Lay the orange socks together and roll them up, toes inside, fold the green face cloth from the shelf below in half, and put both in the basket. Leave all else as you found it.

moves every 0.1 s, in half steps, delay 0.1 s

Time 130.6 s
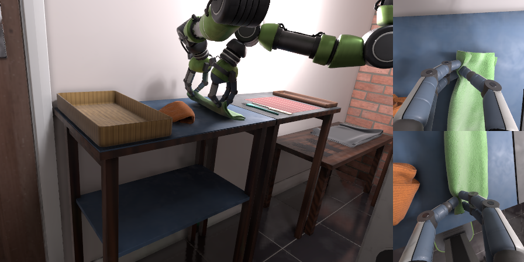C518 R527544472505592539583475550000t500493645i512508647m488510647e620492430 L503544512484595526586500552000t500510645i512496647m488494647e524476407

hold
hold
L502498500
R502498498
hold
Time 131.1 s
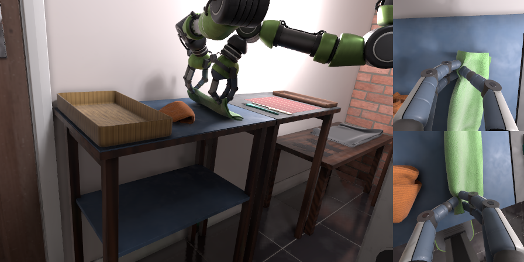C518 R527543472504592539583475550000t500493645i512508647m488510647e621492429 L503542512485595526586499552000t500510645i512496647m488494647e523476407

hold
R488458492495498505500 L486458490502500500500
R475416487492496510500 L472416483502498500500
R462388481489496516500 L458388473504496497500
R457388476487494519500 L451388469
R447398469482492524500 L436398462503496495500
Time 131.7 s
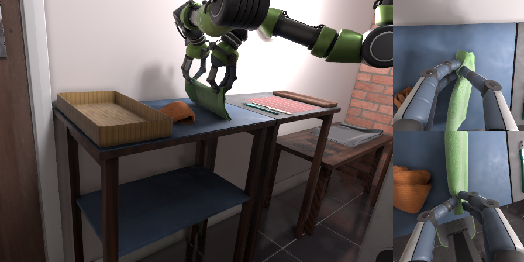C518 R522529470497594534583483552000t500493645i512508647m488510647e617491431 L498528509485595528585497553000t500510645i512496647m488494647e522478403

R436410465479490529500 L422410456503494495500
R425424460477490531500 L411424450503492493500
R418436457479490530500 L406436447505492493500
R413456452481490526500i500482491 L399454442505492493500
R409476448484490523500 L394472439505492493500
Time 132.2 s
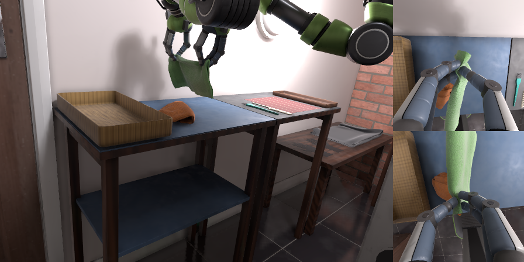C518 R508512462477595521581507559000t500492646i512508647m488510647e611491433 L482511500488595530582493556000t500510645i512496647m488494647e516478400

R404490447487494519500 L392488437505492493500
R402496448490496514500 L390496438505492493500
R400498446494498509500 L390498438505494495500
R402498446 L390498438503494495500
R404498447 L397498441503494495500
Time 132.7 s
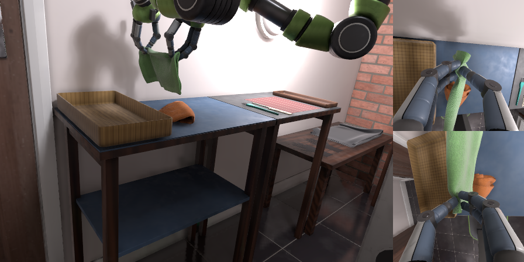C518 R485509451464593510576523561000t500493645i512508647m488510647e599488435 L457508487492594533578486561000t500510645i512496647m488494647e505477395

R411502450 L406502445
R427520459 L425520458
R448544471 L447542469
R475564487 L473562487
R493572495498498502500 L493572495498500502500
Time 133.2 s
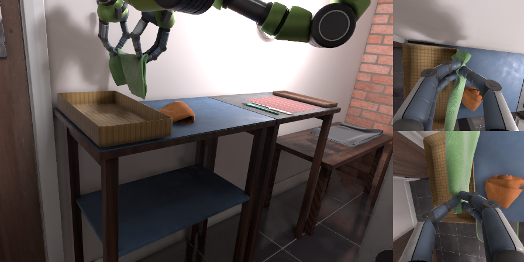C518 R466512441463593510576523561000t500493645i512508647m488510647e584482434 L437512476493594534576483562000t500510645i512496647m488494647e495473393

R497574494497498505500 L495572493495500507500
R487570486495500507500 L487568486492500510500
R475566476494500509500 L475564476489500514500
R468562470492500510500 L468562470489500516500
R463560468492500512500 L463560466487500517500
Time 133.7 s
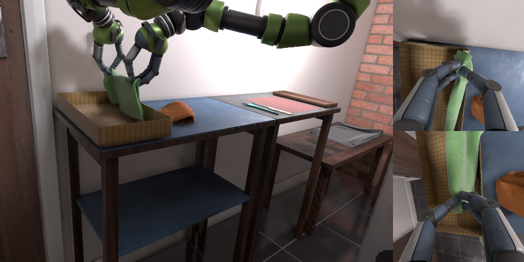C518 R461530437460591507574528560000t500492646i512508647m488509647e583482433 L432529472487595529577491563000t500510645i512496647m488494647e494473392

R463558468492500512500 L463558466487500517500
R465558468492500512500 L463554468485500517500
R465554466492500510500 L465552468485500517500
R467552468492500510500 L468550470487500517500
R468548472492500510500 L470548471489500516500
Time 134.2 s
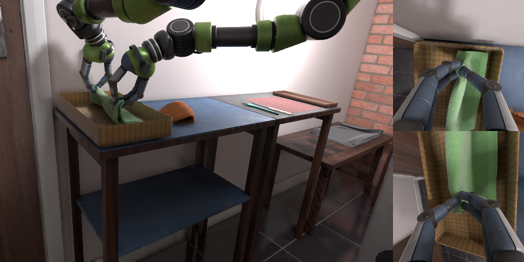C518 R452543430453588501572538558000t500492646i512508647m488509647e573477432 L423543465475595519577507563000t500509645i512496647m488494647e491471393

R475546476494500509500 L475546476490500514500
R480542483495500507500 L480542481492500510500
R492528489 L492528489
hold
L502500498498500502500
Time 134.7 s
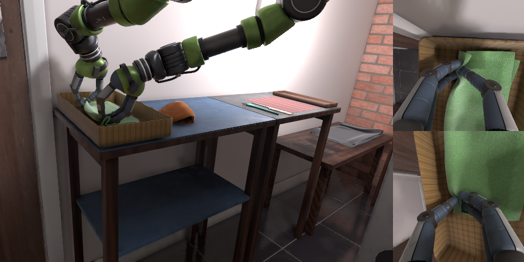C518 R446552426448586498570544557000t500492646i512508647m488509646e563468432 L418552461468594514577517562000t500509645i512496647m488494647e489468394

R508504498
hold
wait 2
Rt500520489i500484493m500486493 Lt500481490i500515492m500516492
Rt500508495i500495497m500495497 Lt500492495i500504496m500505496
R508502498t500493499i500507499m500507500 L502496502t500506499i500489499m500491499
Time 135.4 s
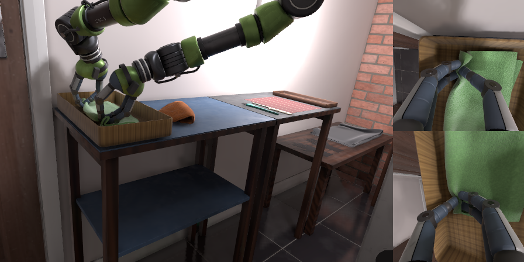C518 R446552426448586498570544557000t500492646i512508647m488508646e562468432 L418552460467594513576518562000t500509645i512496647m488494647e489468394

Rt500486500i500513500m500513501 Lt500513501i500484500m500485500
Rt500486501i500514501m500514502 Lt500514501i500484500m500485500
Rt500490501i500509501m500516503 Lt500510501i500490500m500490500
Rt500497500i500506501m500516503 Lt500506501i500496500m500497500
Ri500505501m500517503 L504498499
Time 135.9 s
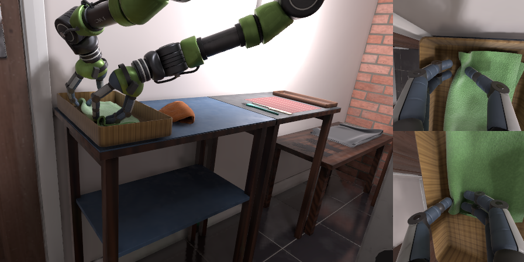C518 R446552425448585498570544557022t500477646i512519646m488513644e562468432 L417552460467594513576518562026t500522645i512479646m488479646e489468394

R508496500t500501500m500517504 L502490500
R508478500t500501500m500517504 L502472500i500501500
R511456502i500503500m500516504 L504450499502498500500t500501500
R513432504502500498500i500501500m500513503 L509430502504498497500t500499500
R516414509505500495500i500498500 L516416507508500490500t500498499
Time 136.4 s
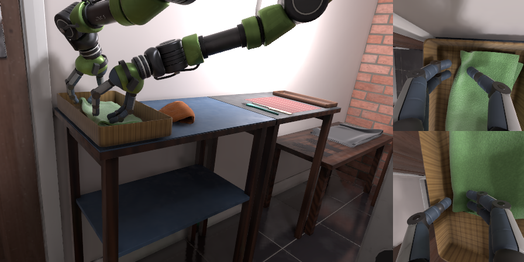C518 R446549425449586498570544557030t500478646i512523647m488527647e566471432 L417548461467594513576518562028t500525646i512479646m488479646e490470393

R523402516508500490500m500494499 L521404514513500483500
R526414519510500490500m500490498 L523416516515500481500t500498500
R519446515507502493500m500490498 L516448511
Rm500494499
L502494502
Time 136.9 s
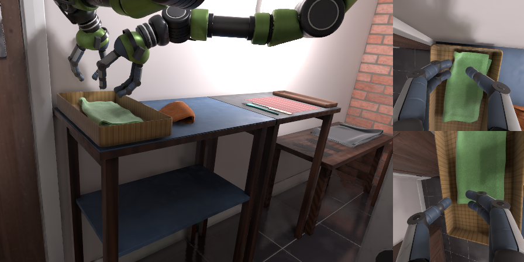C518 R451531428453588502572537559028t500478646i512522647m488524647e575478431 L421531463477595521577505563026t500522645i512479646m488479646e492472391

hold
hold
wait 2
R506496501 L506498499
L506498501
hold
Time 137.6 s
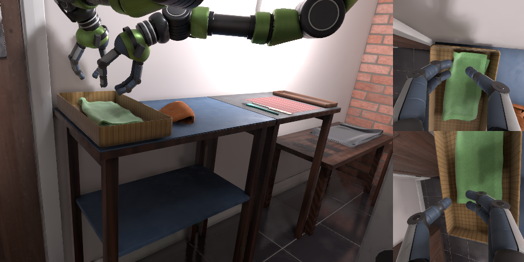C518 R451531429454589502573536558026t500478646i512521647m488521646e575478431 L421530464477595521577504564025t500522646i512479646m488479646e492471391

hold
hold
R543492514506500501500t500498500i500502500m500502500 L516498499500502498500t500504500i500496500m500497500
R585486526513502502500 L530500498t500512500i500488500m500488500
R615482537516502501500 L540500498497502496500t500520500i500480500m500480500
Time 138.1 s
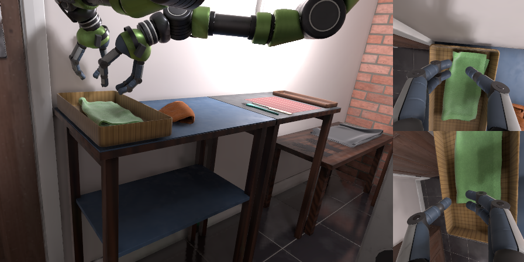C518 R452530429454589503572536559027t500477646i512522647m488521647e577479431 L422530464478595521577504563027t500523646i512479646m488479646e492472391

R622478540519504502500 L543500500t500524500i500475500m500475500
R620478542518504501500 L543500500495502497500t500526500i500473500m500473500
R618480540518504501500 L540502498495502497500t500527500i500472500m500473500
R617480538518502501500 L538502499495502497500t500524499i500476499m500476499
R617482538518502501500 L538504499497502496500t500515499i500485499m500485499
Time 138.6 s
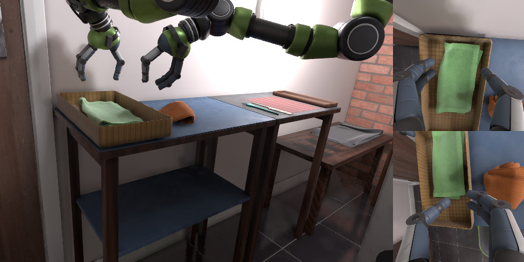C518 R478526438453587516574528562030t500476646i512523647m488523647e603489430 L431531463480596519578504562096t500557646i512444647m488444647e497475390

R620482540518502501500 L541502500497502496500
R620482540520504500500 L543502500497502496500i500498500
R620480540519504502500 L547500499495502497500
R617480538519504502500 L551502498495502497500
R617482538518502501500 L567504497493502495500
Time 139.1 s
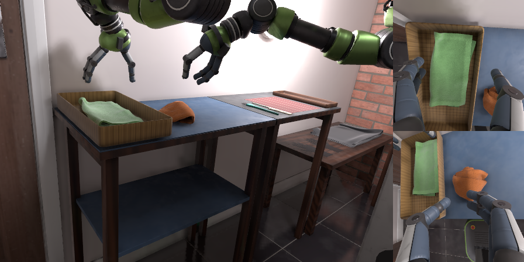C518 R505522447453583530574520564030t500476646i512523647m488523647e629492427 L440532463483597516579503561126t500572645i512429646m488429646e502478388

R617482538518502501500 L583506498493504493500
R617482538518504501500 L600508499490504492500
R617480538518504501500 L606508498490504490500
R617480538520504500500 L609508497490506490500
R617482538520504500500 L611510497490506490500
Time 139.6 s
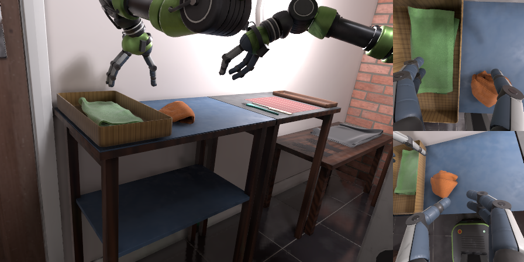C518 R534517458453577543576511564030t500476646i512523647m488523647e657485417 L461534463489599510581503558126t500572645i512429646m488429646e514484385

R615482539518504501500 L611510497490506490500
R616482541518504501500 L609510497490504490500
R615482539518502501500 L607508498490504490500
R609484536518502501500 L601508497490504490500
R576486524515502501500 L573506498493504493500
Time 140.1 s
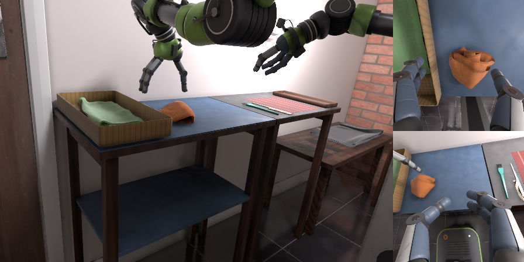C518 R558514466453571553577503564030t500476646i512523647m488523647e668475397 L483536462496600503583502555126t500572645i512429646m488429646e522487382

hold
hold
L502500500
hold
hold
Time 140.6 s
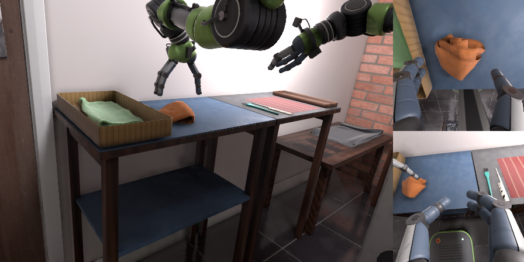C518 R567512469453567558577500563030t500476646i512523647m488523647e664471383 L492537462499600499584501554126t500572645i512429646m488429646e525488381

hold
L499498496
R499500496
hold
hold
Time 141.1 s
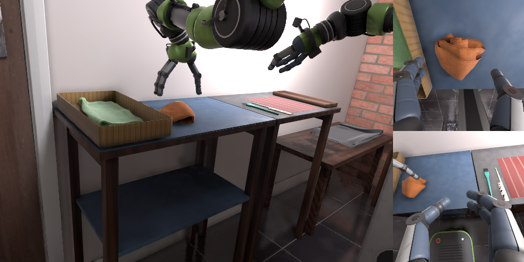C518 R567512469453567558577500563030t500476646i512523647m488523647e664471384 L492537462499600499584501554126t500572645i512429646m488429646e525488381

hold
L500542498t500499500i500501500m500501500
L500580498t500493502i500505502m500505502
L502598498t500498500i500501500m500501500
L500582498t500491502i500507502m500507502
